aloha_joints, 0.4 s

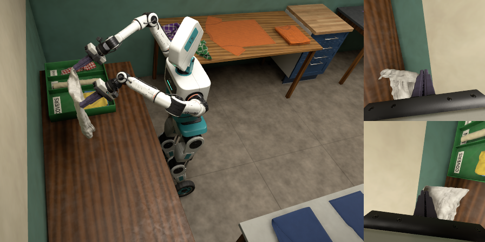R joints 153 14 -147 85 -72 37 149, 677 -162 497, 83 -1 -56, -56 1 -83, 2. L joints 133 27 -113 84 81 -60 -29, 681 146 497, 83 -1 -56, 56 0 83, 2. Torso joints 395. Base. Camera 687 1254 1606, -31 -59 -74, -93 34 12
[2.328, 0.477, -1.978, 1.464, 1.410, -1.040, -0.505, 0.01, 2.664, 0.245, -2.562, 1.482, -1.264, 0.651, 2.601, 0.01, 0.395, 0.000, 0.000, 0.000]

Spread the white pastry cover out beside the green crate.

[2.293, 0.443, -1.935, 1.326, 1.617, -1.147, -0.786, 0.01, 2.596, 0.312, -2.441, 1.465, -1.276, 0.792, 2.547, 0.00, 0.396, 0.000, 0.000, 0.000]
